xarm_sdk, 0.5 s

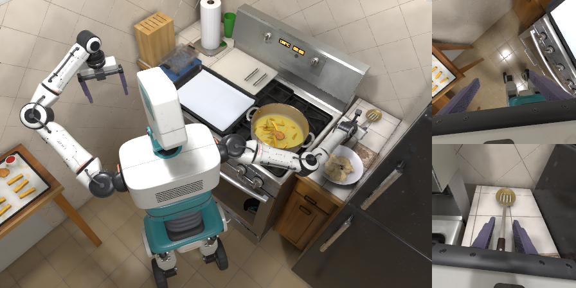R 126 -986 940, 29 -77 -57, -93 -36 0, 45. L 412 157 1261, 0 0 -100, 0 -100 0, 128. Base. Camera -571 71 2227, 53 -21 -82, -33 -94 2
right.set_servo_cartesian([125.7, -986.2, 939.9, 180.0, -55.1, -69.1])
right.set_gripper_position(301)
left.set_servo_cartesian([411.6, 156.6, 1261.1, 179.9, 0.0, 0.0])
left.set_gripper_position(850)
base.move(0.0, 0.0, 0.0)

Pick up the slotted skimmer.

right.set_servo_cartesian([126.5, -989.5, 919.1, 179.9, -55.2, -69.1])
right.set_gripper_position(36)
left.set_servo_cartesian([411.2, 157.0, 1261.1, 180.0, 0.0, 0.0])
base.move(0.1, 0.0, 0.0)
